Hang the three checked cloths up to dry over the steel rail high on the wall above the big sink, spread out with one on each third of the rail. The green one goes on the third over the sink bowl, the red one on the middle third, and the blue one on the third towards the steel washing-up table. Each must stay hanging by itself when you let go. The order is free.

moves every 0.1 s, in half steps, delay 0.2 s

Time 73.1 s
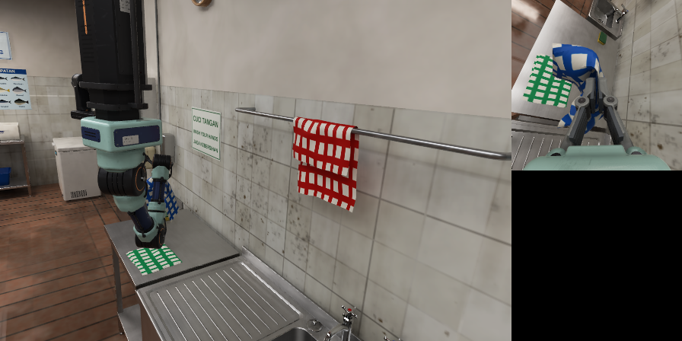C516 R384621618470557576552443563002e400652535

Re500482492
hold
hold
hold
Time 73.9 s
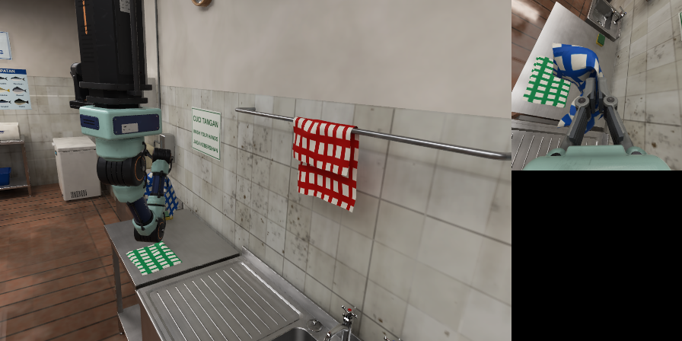C516 R384616618470557576552443563002e400648533

hold
R521488499503502497500
R547474500506504494500
R574458499510504490500
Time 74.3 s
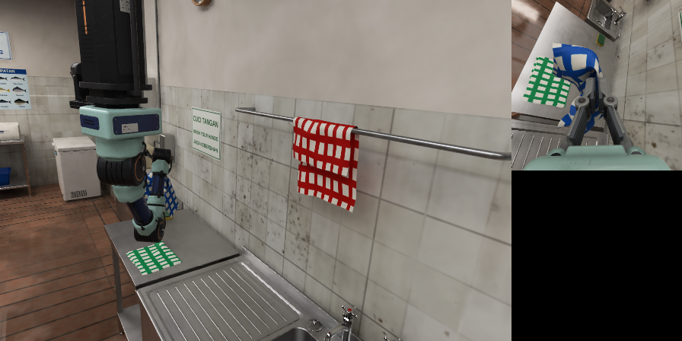C516 R386615618470557577552442563002e401648533

R589448498510506488500
R596446494512508486500
R598444492512508486500
R596444488513508485500
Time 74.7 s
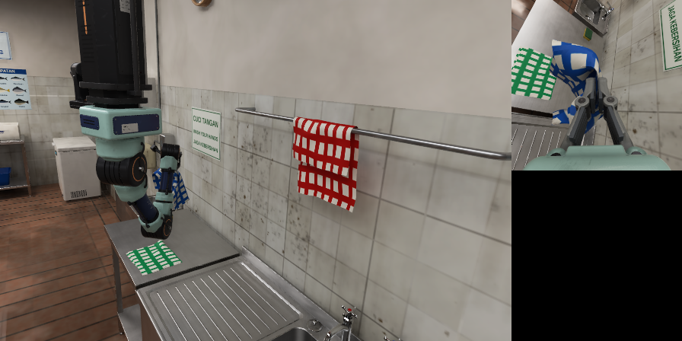C516 R403606617478553582550434556002e409644538

R597446485512508486500
R595446478513508488500
R593444475513508488500
R590444470512508486500
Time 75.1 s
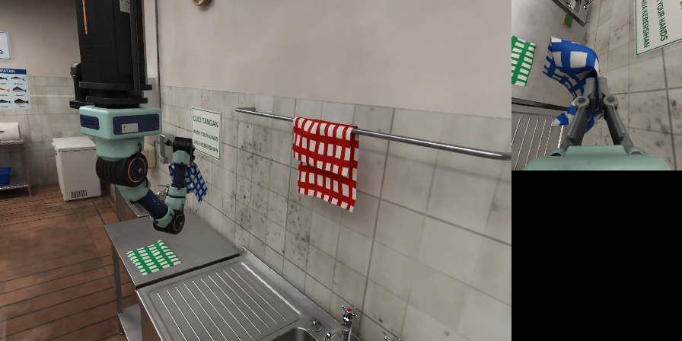C516 R423594614487547587546425548002e421639540

R588444465512508486500
R586446457513508488500
R585446450513508488500
R578448442513506488500
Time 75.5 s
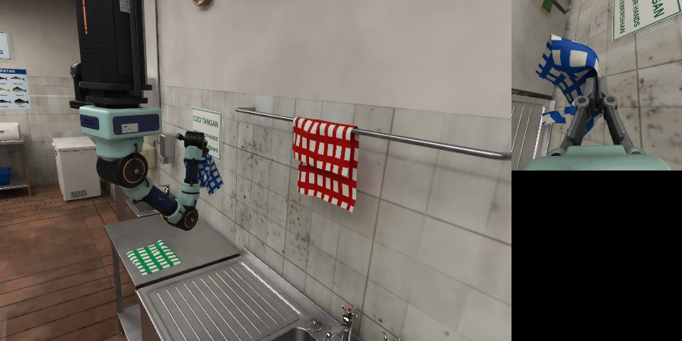C516 R439584608495541591541418540002e431635540

R575446437512506486500
R569442437512506486500
R564436439513506488500
R556426446512506489500
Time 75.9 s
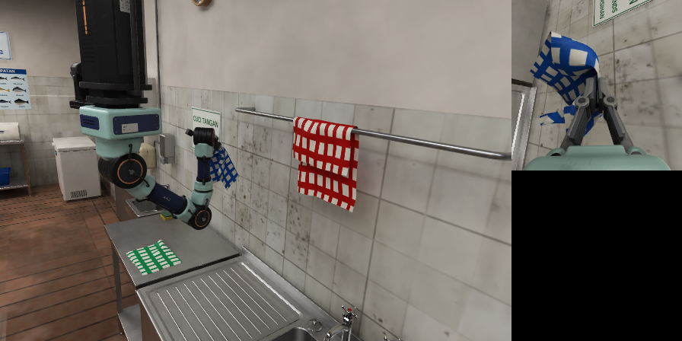C516 R457571593503532595534411529002e449628533

R551418452510506488500
R543408461512504486500
R538400467512504486500
R529396475513502488500
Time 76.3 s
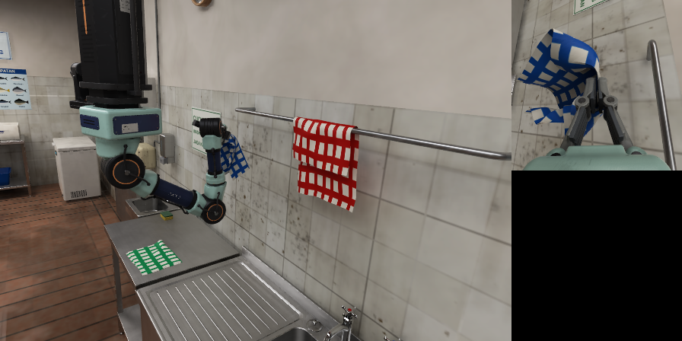C516 R468554583509525596527406521002e464617527

R522392482513502488500
R514390489512502486500
R509390495510502488500
R507390499512500489500
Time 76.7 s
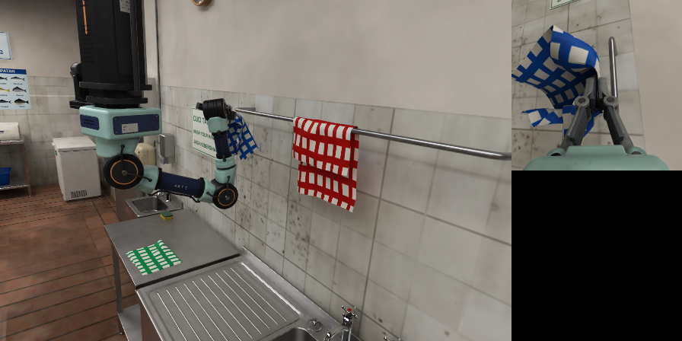C516 R472532579512517598518403514002e474598526

R504392502510500490500
R503390503509500489500
R503388503510502488500
R503388503510502488500
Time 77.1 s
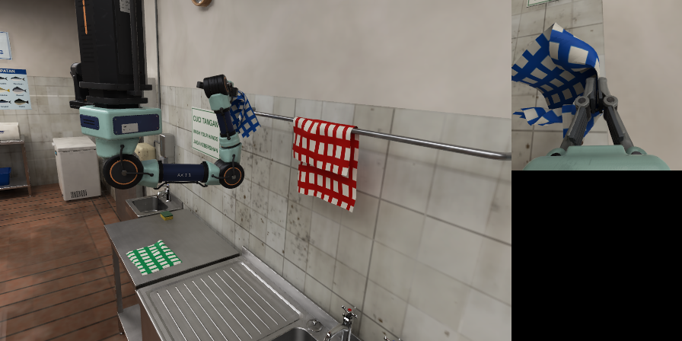C516 R474509579513510599511401509002e477579527

R506392506512500489500
R517394512510500490500
R531398521507502493500
R549416536
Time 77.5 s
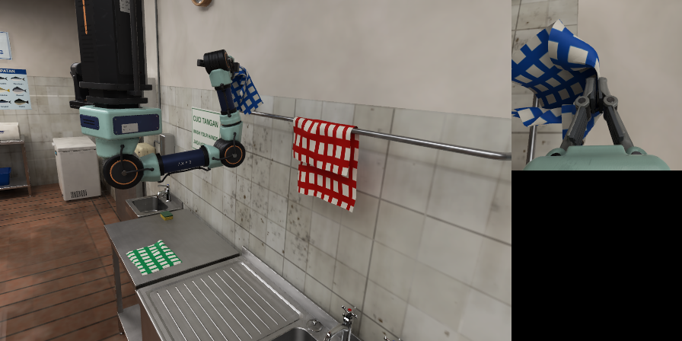C516 R475486580513504599503400503002e477560527

R565434548503502500500
R581458558500502503500
R588480563497502506500
R590496566496502510500
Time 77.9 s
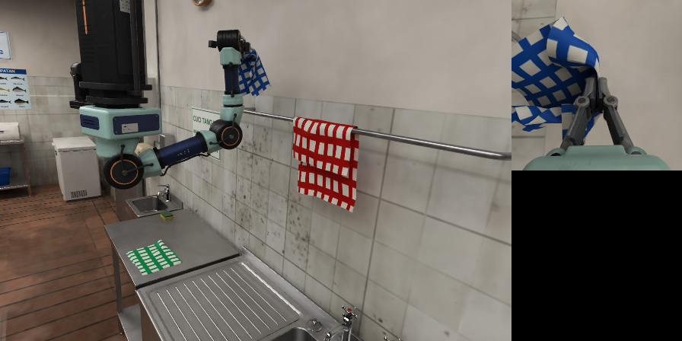C516 R488471589513504599503400503002e473546527

R588506563494502511500
R578526556490502515500
R558548541485504519500
R535570525482504525500
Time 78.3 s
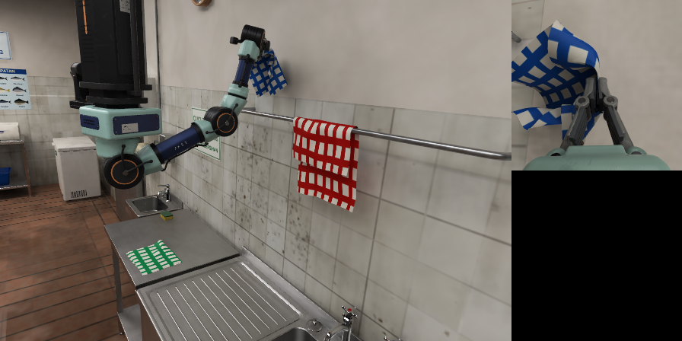C516 R505472601512510599511401509002e469535527

R512580510481502526500
R500584503481500526500
R497582500480500525500
R497584500478500526500
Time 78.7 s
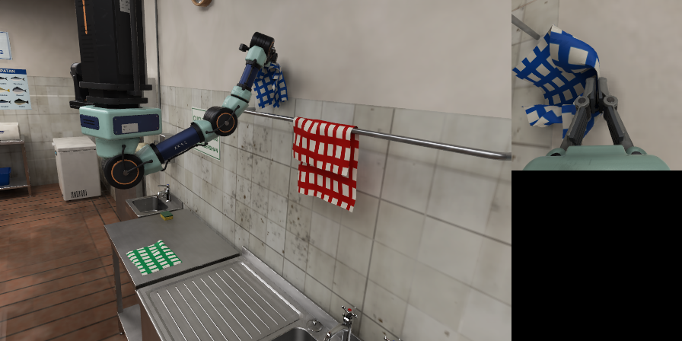C516 R509487604511524597528406520002e470539529

R497582500478498526500
R499566499483498522500
R499550499488500517500
R499528499493500510500
